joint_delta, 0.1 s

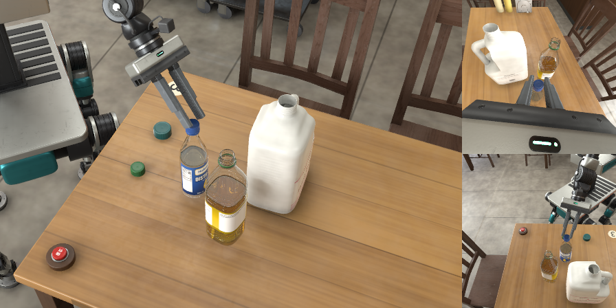R joints -55 43 -24 105 -22 -9 -138, 589 367 253, 63 29 -72, 41 -91 0, 27. Torso joints 275. Camera 1453 68 1205, -59 27 -76, 39 92 2

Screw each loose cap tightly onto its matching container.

R504506506487503519505499
